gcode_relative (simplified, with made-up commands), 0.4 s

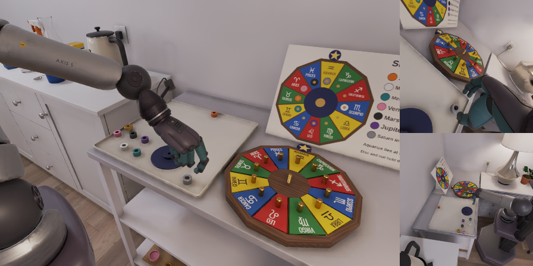R 417 -60 70, 0 0 -100, 37 -93 0, 42, tips 15 18 124, 24 76 125, 6 75 125, -10 40 66, -22 39 59. Base. Camera 133 -420 462, 56 62 -55, 73 -69 -3

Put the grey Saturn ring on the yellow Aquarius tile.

G91 G1 X0.0 Y1.0 Z-3.8 A-0.1 B0.0 C0.3 S42.1
